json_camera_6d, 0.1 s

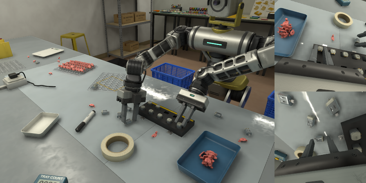R -33 111 764, -11 97 21, 82 -3 58, 42. L 165 115 706, -51 84 -18, -73 -31 60, 18. Base. Camera 486, -2 -88 -48
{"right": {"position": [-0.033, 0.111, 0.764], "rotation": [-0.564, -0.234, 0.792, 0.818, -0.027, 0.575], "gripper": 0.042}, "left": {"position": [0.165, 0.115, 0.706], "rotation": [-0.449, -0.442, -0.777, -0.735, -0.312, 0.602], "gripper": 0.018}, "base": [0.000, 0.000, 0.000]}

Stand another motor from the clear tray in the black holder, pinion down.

{"right": {"position": [-0.034, 0.090, 0.754], "rotation": [-0.564, -0.233, 0.792, 0.818, -0.026, 0.575], "gripper": 0.042}, "left": {"position": [0.165, 0.119, 0.708], "rotation": [-0.449, -0.442, -0.777, -0.735, -0.312, 0.602], "gripper": 0.000}, "base": [0.000, 0.000, 0.000]}
